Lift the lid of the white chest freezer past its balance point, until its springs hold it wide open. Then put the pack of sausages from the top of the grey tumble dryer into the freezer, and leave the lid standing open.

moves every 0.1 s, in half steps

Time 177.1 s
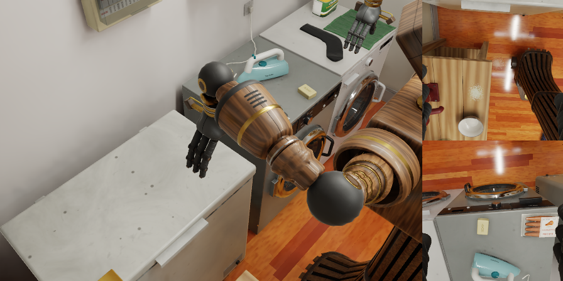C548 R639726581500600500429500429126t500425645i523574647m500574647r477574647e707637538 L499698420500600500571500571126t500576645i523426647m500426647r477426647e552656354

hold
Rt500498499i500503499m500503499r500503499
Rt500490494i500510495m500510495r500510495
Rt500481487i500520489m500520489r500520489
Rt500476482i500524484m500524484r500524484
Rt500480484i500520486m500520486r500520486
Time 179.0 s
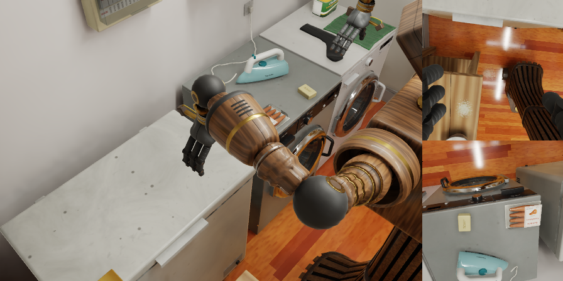C548 R628735584483598491428482433126t500411638i523587639m500587639r477587639e702641546 L493711429498600510566494575099t500561645i523444647m500444647r477444647e545661355

R433566515486510533500t500506504 L468588557518488502500t500494500i500505500m500505500r500505500
R437566513487512532500t500504502i500496503m500496503r500496503 L468588554521488503500t500493500i500505500m500505500r500505500
R443566508489514534500 L469590551523486502500t500492499
R450564504490516533500i500497502m500497502r500497502 L469594548524486501500t500499500i500503500m500503500r500503500
R461564502492520532500 L472596545526486500500t500487500i500510500m500510500r500510500
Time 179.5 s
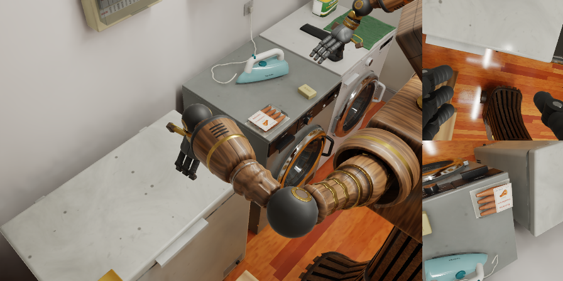C548 R611753587454587483431453445126t500417641i523582642m500582642r477582642e696651559 L484736444496596528556479580083t500553645i523452647m500452647r477452647e534674357

R471562500494522530500 L474596541528486496500t500497500i500501500m500501500r500501500
R482558495497524528500 L480594535532486494500t500490500i500505500m500505500r500505500
R495554492499528524500 L482592528532486491500t500501499i500496500m500496500r500496500
R506548487500530522500 L486588526531486489500
R512542485499532520500 L488582522530484488500e501622487
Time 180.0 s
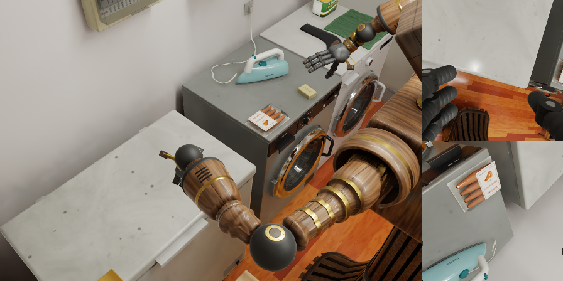C548 R606768586432573495433435464126t500417641i523582642m500582642r477582642e706667568 L478762454497584553543453577076t500547645i523454647m500454647r477454647e528701353

R514534489498530516500 L494572523528486489500t500502500e508628487
R517530489498526511500 L496564524525486491500e511610495
R520528490498524511500 L497566521522486493500
R521530489496526512500 L501578523524482494500
R525530491494530513500 L506584527527478494500
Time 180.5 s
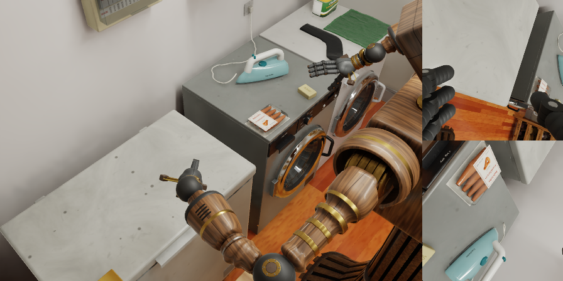C548 R611777583424563512435425483126t500417641i523582642m500582642r477582642e723687569 L477782461495569572527432568079t500549645i523453647m500453647r477453647e532733351

R527532494491532515500 L511582524527474497500
R526534495489530517500 L517578515524472501500
R522532500491528515500 L520566506521474503500
R518528502490526514500e552610452 L522558500520476501500
R517528504489526512500e548626435 L522550490520476501500
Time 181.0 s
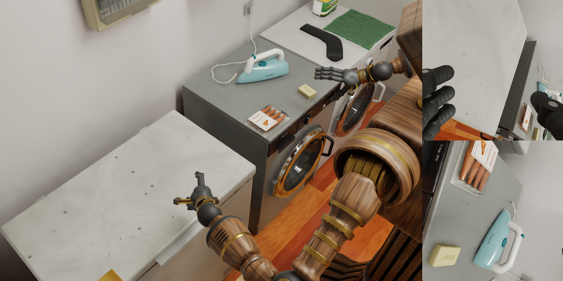C548 R617786583421554529445416507126t500417641i523582642m500582642r477582642e741718560 L481802465477552582512417555079t500549645i523453647m500453647r477453647e544752350

R513528501490524511500e537628428 L525544484518476502500
R511528502489526509500e522622428 L527540480518476502500
R505528504489526505500 L529536474518474502500
R499528506488526500500 L528534470518474502500
R489528509486524497500 L529532467518476502500
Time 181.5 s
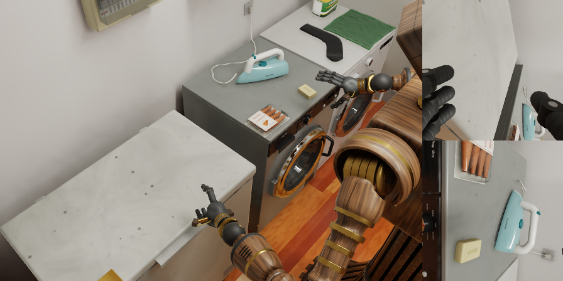C548 R619794584426553542455415528126t500417641i523582642m500582642r477582642e745753539 L488812459456536582503409541079t500550645i523453647m500453647r477453647e559760345

R482528512483522492500 L526530464517474504500
R469528515481518489500 L525530462516472502500
R460528519479514485500 L525530462514470500500
R449528521479512483500 L522532464514470500500
R439528523477510479500 L517538467516468502500
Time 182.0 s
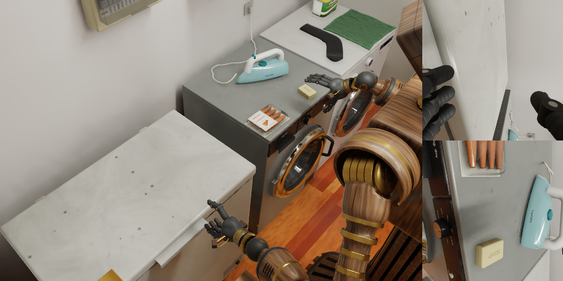C548 R610802589440568542452427550126t500417641i523582642m500582642r477582642e718786525 L495820448435524572495404527079t500550645i523453647m500453647r477453647e577768344

R432526523473506477500 L509546470516466502500
R425524520474504474500 L500552478516464502500
R423522517474504474500 L492556488514466500500
R422518512474502471500 L485558495513470501500
R421514506476502470500 L481552500511474502500
